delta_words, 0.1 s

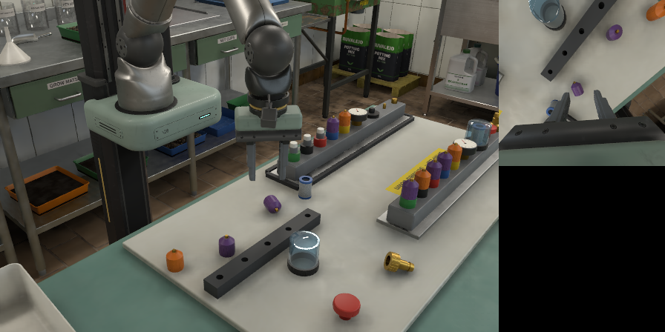R 31 435 773, 0 100 1, -100 0 -7, 43. Camera 542, 0 48 88, 100 0 0

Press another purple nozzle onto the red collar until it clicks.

R left 28 down 9 near 42 tipaway 0
